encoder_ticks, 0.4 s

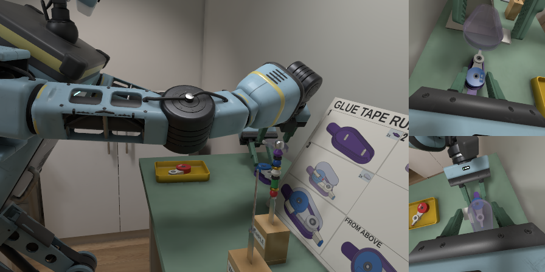R joints 115 5 -59 42 -88 85 -57, 677 0 129, -2 59 -81, 100 2 0, 65. L joints 97 15 -48 54 -86 76 -64, 672 41 43, 3 -77 -64, -100 -4 0, 41. Torso joints 331. Camera 362 -817 367, 14 95 -27, 99 -13 5
3355,2106,1380,2527,1051,3017,1398,65,3148,2216,1502,2661,1067,2910,1323,41,331

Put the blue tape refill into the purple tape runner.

3355,2106,1380,2527,1051,3017,1398,55,3138,2213,1500,2655,1066,2902,1312,32,331
